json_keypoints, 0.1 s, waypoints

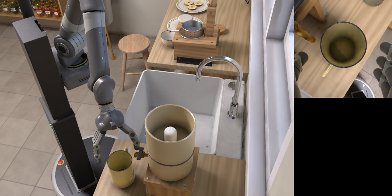R 9 -529 498, -12 -47 -88, -97 24 1, 136, tips 0 -81 176, 30 78 178, 0 78 178, -30 78 178. Camera -226 -1270 1520, 33 64 -70, 86 -51 -6
{"arm": {"points": [23.7, -472.9, 603.0, 84.9, -547.7, 497.5, -66.4, -510.7, 498.5], "thumb": [0.0, -81.1, 176.4], "index": [30.3, 78.0, 178.4], "middle": [0.0, 78.0, 178.4], "ring": [-30.3, 78.0, 178.4]}}

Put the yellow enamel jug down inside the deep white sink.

{"arm": {"points": [21.1, -475.8, 584.6, 76.8, -551.1, 479.6, -65.2, -513.2, 479.9], "thumb": [0.0, -76.2, 175.7], "index": [30.3, 71.2, 177.7], "middle": [0.0, 71.2, 177.7], "ring": [-30.3, 71.2, 177.7]}}
